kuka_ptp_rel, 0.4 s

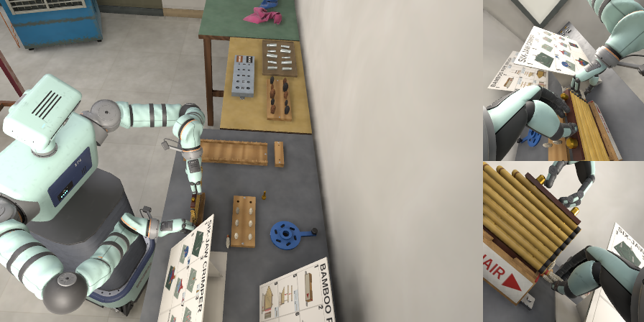R joints 106 41 -105 121 22 -89 148, 544 35 62, 57 32 -76, 72 24 64, 7, tips 12 29 104, 17 48 105, 3 48 105. L joints 74 55 -24 114 117 -113 52, 511 134 172, -4 4 -100, -64 77 6, 21, tips 13 -23 105, 18 -56 105, 4 -56 105. Torso joints 138. Base. Camera 837 -374 1063, -20 59 -78, 93 37 5

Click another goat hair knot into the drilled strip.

R: PTP_REL {A1 -0.81, A2 -0.48, A3 0.63, A4 -0.05, A5 0.35, A6 -1.13, A7 0.77}
R: GRIP(0.0)
L: GRIP(27.7)
